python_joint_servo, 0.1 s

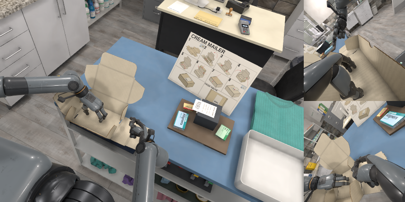R joints -16 28 -9 117 70 -45 57, 475 -143 965, 10 98 -16, 85 -17 -49, 0, tips 35 77 95, 30 110 121, 6 40 65, -13 37 60. L joints 43 38 -61 87 86 -55 -53, 521 38 878, 0 0 -100, 6 100 0, 62, tips 16 -8 123, 27 -87 125, 6 -85 124, -13 -41 66. Torso joints 787. Base. Camera 15 -315 1767, 62 10 -78, 31 -94 12
right.servo_j([-0.285, 0.482, -0.154, 2.042, 1.230, -0.788, 0.990])
right.gripper.move(0.000)
right.move_thumb(0.035, 0.077, 0.095)
right.move_index(0.030, 0.110, 0.121)
right.move_middle(0.006, 0.040, 0.065)
right.move_ring(-0.013, 0.037, 0.060)
left.servo_j([0.751, 0.667, -1.061, 1.525, 1.499, -0.953, -0.917])
left.gripper.move(0.062)
left.move_thumb(0.016, -0.008, 0.123)
left.move_index(0.027, -0.087, 0.125)
left.move_middle(0.006, -0.085, 0.124)
left.move_ring(-0.013, -0.041, 0.066)
torso.move(0.787)
base.move(0.000, 0.000, 0.000)

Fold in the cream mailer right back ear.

right.servo_j([-0.263, 0.462, -0.128, 1.973, 1.461, -0.722, 0.585])
left.servo_j([0.752, 0.651, -1.079, 1.495, 1.483, -0.951, -0.917])
left.gripper.move(0.063)
left.move_thumb(0.017, -0.007, 0.124)
left.move_middle(0.006, -0.086, 0.125)
torso.move(0.786)
